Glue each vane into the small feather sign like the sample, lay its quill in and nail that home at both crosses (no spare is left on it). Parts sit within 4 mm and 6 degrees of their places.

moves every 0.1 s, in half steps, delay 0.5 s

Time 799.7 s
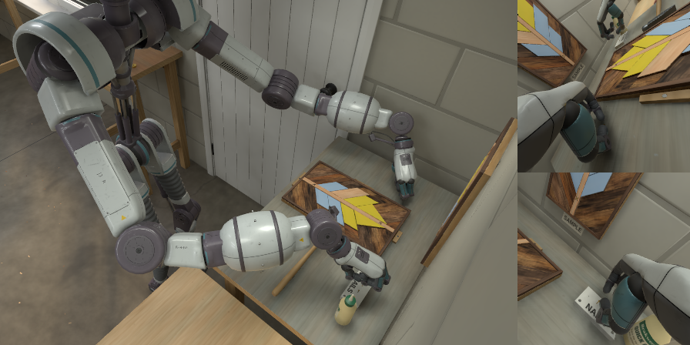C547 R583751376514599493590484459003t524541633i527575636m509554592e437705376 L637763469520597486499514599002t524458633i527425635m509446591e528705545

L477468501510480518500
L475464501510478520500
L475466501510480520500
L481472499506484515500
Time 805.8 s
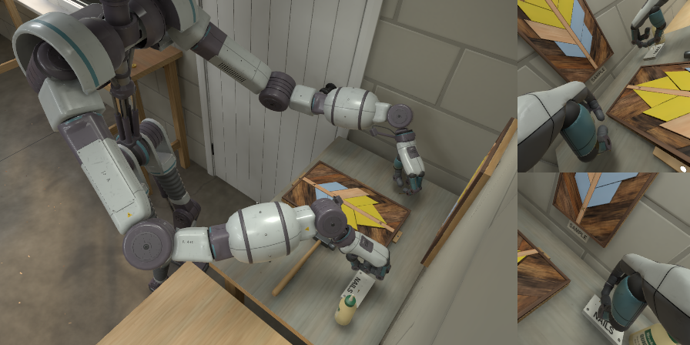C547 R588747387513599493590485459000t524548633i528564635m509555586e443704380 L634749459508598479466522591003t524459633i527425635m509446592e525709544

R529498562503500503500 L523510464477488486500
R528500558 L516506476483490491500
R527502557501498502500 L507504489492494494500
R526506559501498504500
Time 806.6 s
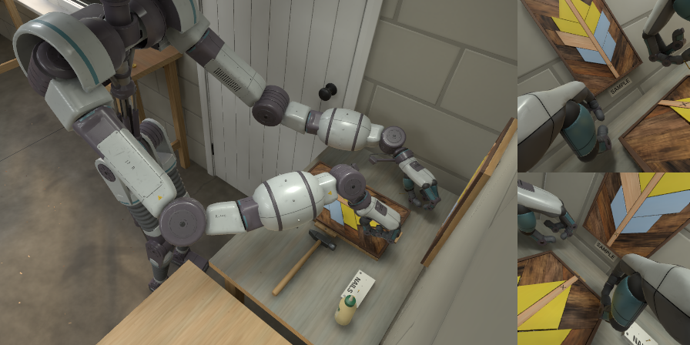C547 R601745414508600496591491459000t524548633i528564635m509555586e461703397 L645752443528583451458556571003t524459633i527425635m509446592e519714531

R516510533
R508516519
hold
R500502500
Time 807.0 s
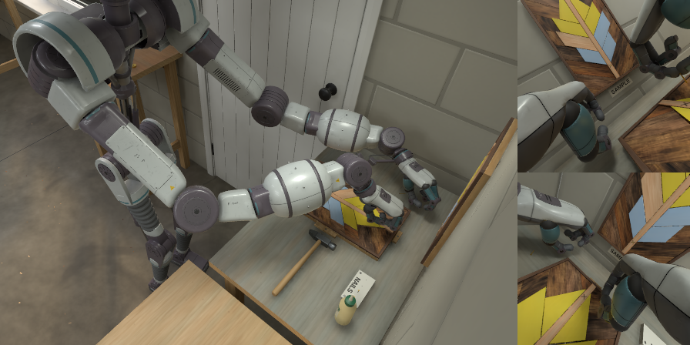C547 R606747427506600497591493459000t524548633i528564635m509555586e468701406 L645752443528582451458557571003t524459633i527425635m509446592e519714531

R499500498
hold
L500502500
hold
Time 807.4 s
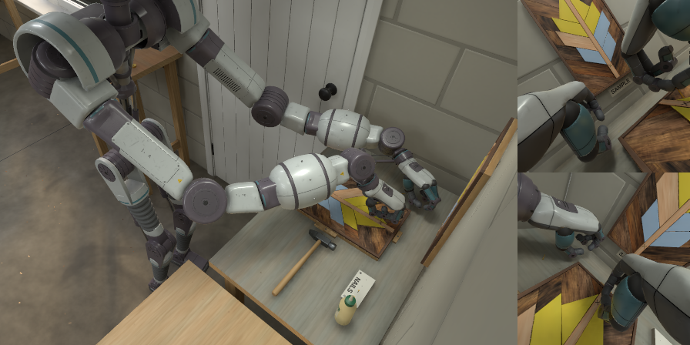C547 R609749432505600496591494459000t524548633i528564635m509555586e471701410 L645752443528582451458557571003t524459633i527425635m509446592e519714531

R501504498
R501510498
R501512498
R502510499
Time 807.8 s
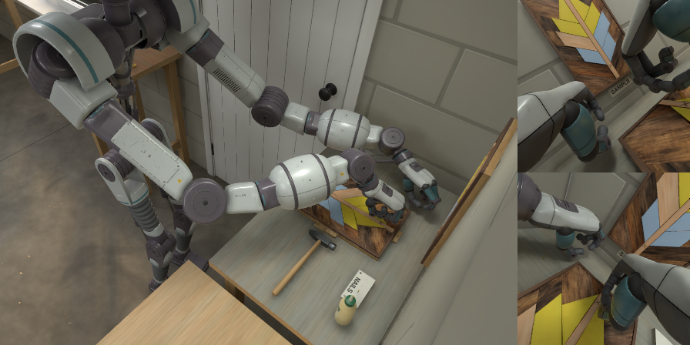C547 R609749432506600497591494459000t524548633i528564635m509555586e471701410 L645752443528582451459557571003t524459633i527425635m509446592e519714531

R502506499
R500506500
R500508500
R500510500
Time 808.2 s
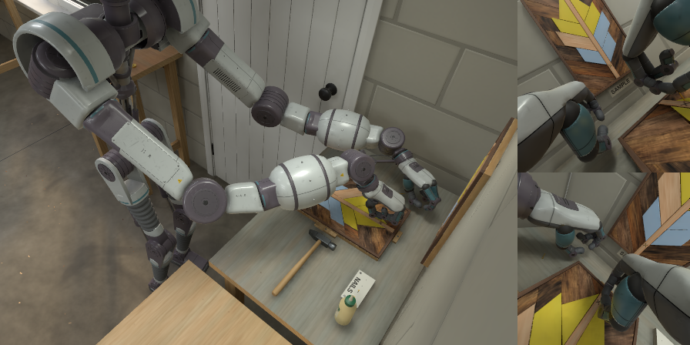C547 R609750431505600497591494459000t524548633i528564635m509555586e471701410 L645752443528582451459557571003t524459633i527425635m509446592e519714531

R499512498501502502500
hold
hold
hold
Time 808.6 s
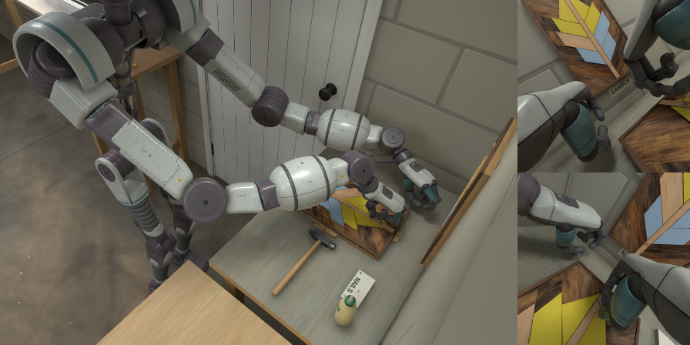C547 R609751431506600497591493459000t524548633i528564635m509555586e471701411 L645752443529582451459557571003t524459633i527425635m509446592e519714531

hold
hold
hold
R497510497
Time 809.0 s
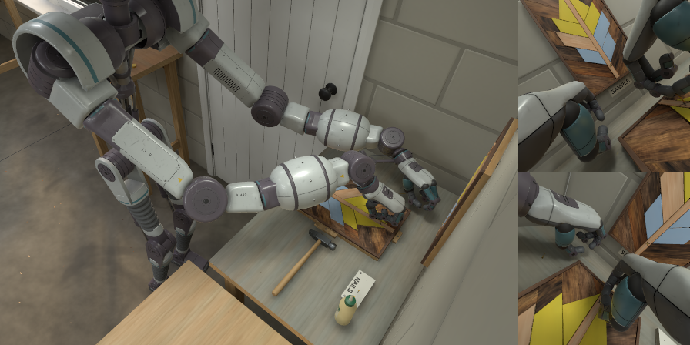C547 R610751431505600497591494459000t524548632i528565635m509555586e471701411 L645752443528582451458557571003t524459633i527425635m509446592e519714531

R494510495
hold
R497512497
R498514499
R499516498
R499516496
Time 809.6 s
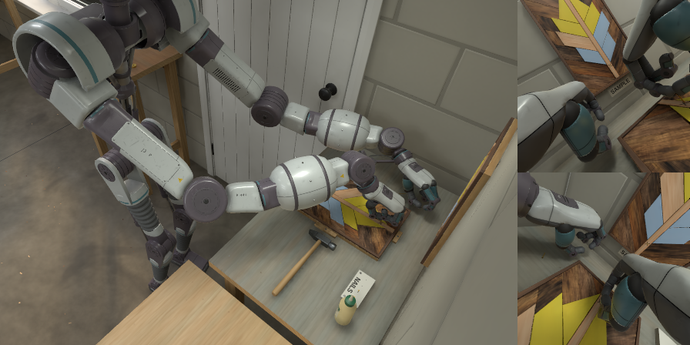C547 R609751431505600497591494459000t524548632i528564635m509555586e471702411 L645752443528582451459557571003t524459633i527425635m509446592e519714531

R499516496
hold
hold
R499518496
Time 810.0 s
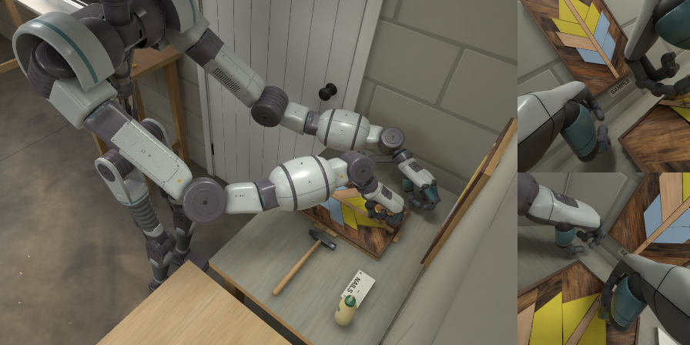C547 R609751431506600497591494459000t524548632i528564634m509555586e471702411 L645752443529582451459557571003t524459633i527425635m509446592e519714531

R499520496
R499522496
hold
R496522495
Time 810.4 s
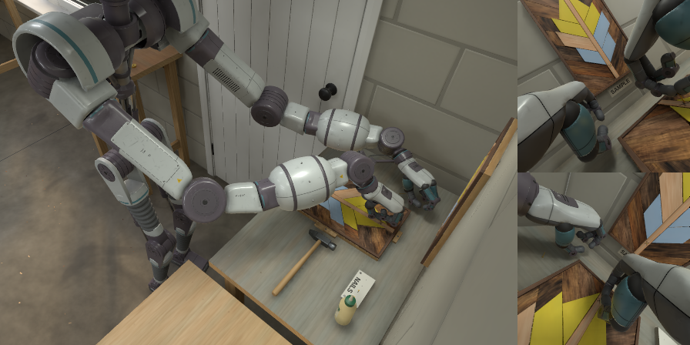C547 R609751431506600497591494459000t524548632i528564634m509555586e471702411 L645752443528582451459557571003t524459633i527425635m509446592e519714531

hold
Rm500500501
R503504497
Rt500504499i500497499
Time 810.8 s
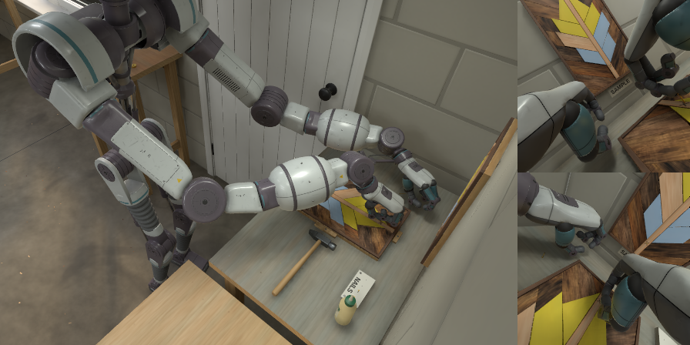C547 R609751431506600497591494459000t524548632i528564634m509555586e471702411 L645751444529582451459557571003t524459633i527425635m509446592e519714531

Rt501505498i501497498m500500499
Ri501496498
Rt501506497m500500498
Ri501495497
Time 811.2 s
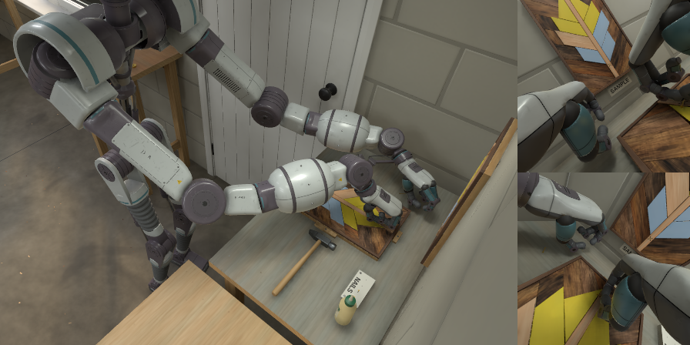C547 R609755430505600497591494458000t524549633i528563635m509555587e470703411 L646752443528582451459557571003t524459633i527425635m509446592e519715531

Rt501505498i501496498m500500496
R498506501t500501499i500500499
Rm500500498
Rm500500501
